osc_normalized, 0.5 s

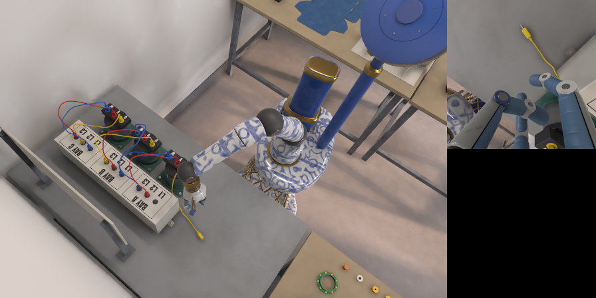R 485 -233 167, 2 20 -98, -12 -97 -21, 33, tips 0 29 102, 20 11 146, -20 12 147. Base. Camera 919 -49 1488, -47 -13 -87, -41 91 8

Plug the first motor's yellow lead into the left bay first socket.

[0.267, 0.076, -0.306, 0.335, -0.096, -0.441, 0.53, 0.000, 0.000, 0.000, 0.000, 0.000, 0.000, 0.000, 0.000, 0.000, 0.000, 0.000, 0.000]
